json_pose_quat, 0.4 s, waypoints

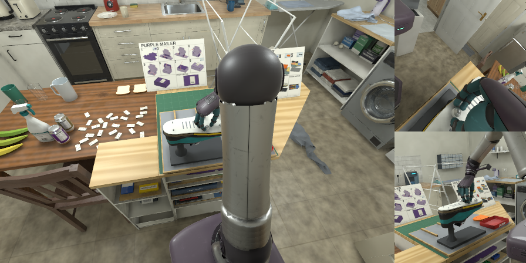R 463 -62 231, -1 0 -100, -11 99 0, 20, tips 15 30 124, 24 64 125, 6 65 125, -10 42 60, -22 40 54. Base. Camera 16 128 755, 62 -20 -76, -31 -95 0
{"arm": {"position": [0.463, -0.062, 0.231], "rotation": [0.003, 0.057, -0.998, 0.002], "gripper": 0.020, "thumb": [0.015, 0.030, 0.124], "index": [0.024, 0.064, 0.125], "middle": [0.006, 0.065, 0.125], "ring": [-0.010, 0.042, 0.060], "little": [-0.022, 0.040, 0.054]}, "base": [0.000, 0.000, 0.000]}

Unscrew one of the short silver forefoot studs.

{"arm": {"position": [0.463, -0.061, 0.231], "rotation": [0.004, -0.436, -0.900, 0.000], "middle": [0.007, 0.064, 0.125], "ring": [-0.010, 0.041, 0.065], "little": [-0.021, 0.039, 0.059]}}
